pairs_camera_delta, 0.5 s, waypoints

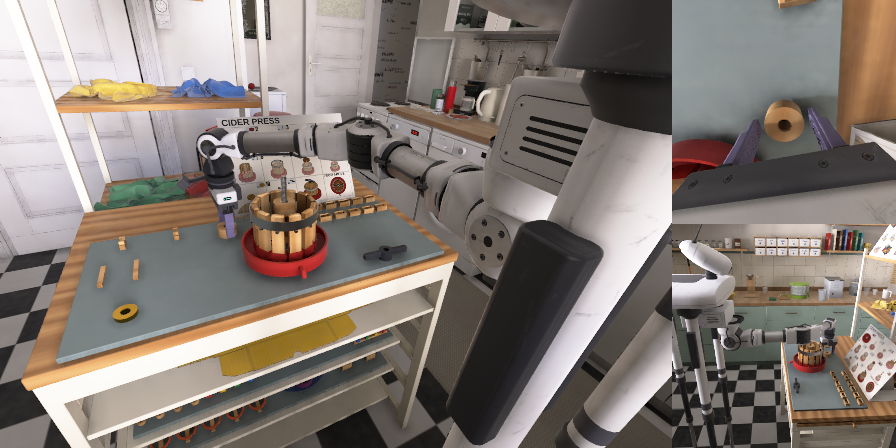R -294 7 855, -5 87 49, -51 -45 74, 66. Base. Camera 477, 5 -87 -49

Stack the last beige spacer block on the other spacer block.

position x=+0 y=+2 z=+2 rotation rx=+0.1 ry=+0.0 rz=+0.0 grip=-29 | base forward=+0 left=+0 turn_left=+0.0
